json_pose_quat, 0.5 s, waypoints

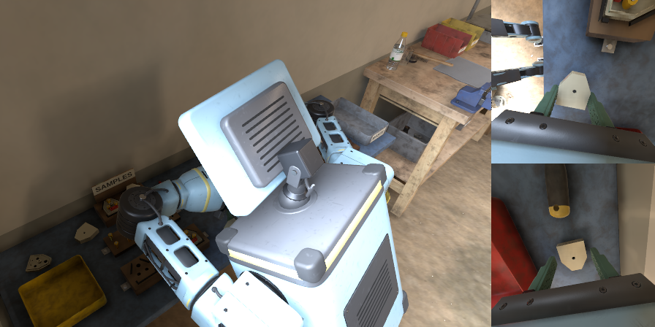R 571 -361 42, 0 0 -100, 98 -19 0, 64. L 324 -78 43, 0 0 -100, 96 -29 0, 53. Base. Camera -72 498 973, 40 -61 -68, -79 -61 7
{"right": {"position": [0.571, -0.361, 0.042], "rotation": [0.001, -0.772, -0.636, 0.000], "gripper": 0.064}, "left": {"position": [0.324, -0.078, 0.043], "rotation": [0.000, -0.805, -0.594, 0.000], "gripper": 0.053}, "base": [0.000, 0.000, 0.000]}

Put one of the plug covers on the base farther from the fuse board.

{"right": {"position": [0.571, -0.360, 0.042]}, "left": {"position": [0.361, 0.010, 0.089], "rotation": [0.003, -0.946, -0.324, -0.002], "gripper": 0.043}}
